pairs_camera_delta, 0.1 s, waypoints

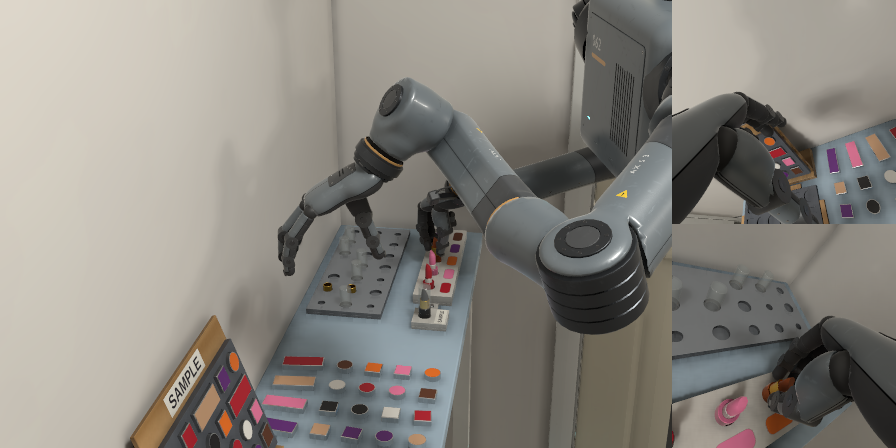R 191 42 1755, 4 91 41, -46 -35 82, 13, tips 17 33 124, 25 62 124, 6 62 124, -13 41 58. L -3 39 1222, 4 91 42, 100 -6 3, 96, tips 17 13 122, 29 -106 123, 6 -107 125, -18 -107 121. Base. Camera 821, -4 -91 -42

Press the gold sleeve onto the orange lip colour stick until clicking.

R: position x=+0 y=+1 z=+0 rotation rx=+0.1 ry=+0.0 rz=-0.2 grip=+10 thumb thumb_x=+0 thumb_y=-6 thumb_z=+0 index index_x=+0 index_y=+5 index_z=+0 middle middle_x=+0 middle_y=+4 middle_z=+0 ring ring_x=+0 ring_y=-1 ring_z=+4 | L: position x=-1 y=-1 z=+0 | base forward=+0 left=+0 turn_left=+0.0
